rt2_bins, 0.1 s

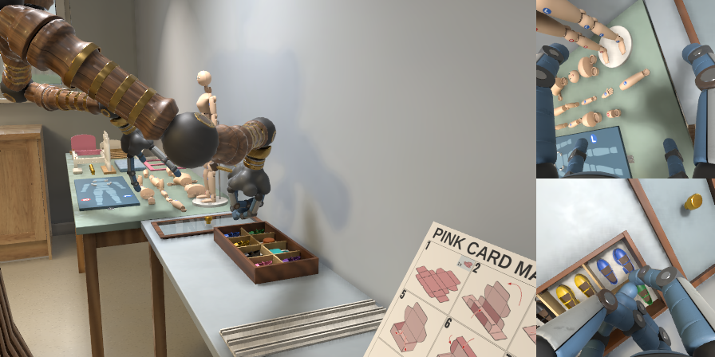R 641 78 77, -13 31 -94, 95 32 -3, 0, tips 0 35 114, 20 0 179, 0 -8 138, 9 -1 160. L 447 467 180, 52 35 -78, 45 -89 -10, 195, tips 0 110 179, 110 0 179, 0 -110 179, -110 0 179. Base. Camera 278 -1301 500, 30 93 -21, 95 -31 0

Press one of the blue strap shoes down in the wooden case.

0 131 126 126 115 124 118 255 128 128 128 128 128 128 128 128 128 128 128 128 128 128 128 128 128 128 0 128 128 128 128 128 128 128 128 128 128 128 128 128 128 128
